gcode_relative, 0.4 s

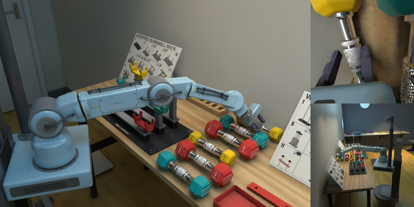R 902 20 22, 64 -8 -77, -74 -35 -58, 41. Base. Camera 234 -951 745, 19 86 -47, 97 -23 -2

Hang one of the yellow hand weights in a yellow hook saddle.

G91 G1 X0.0 Y0.1 Z0.0 A0.0 B0.1 C-0.5 S1.1
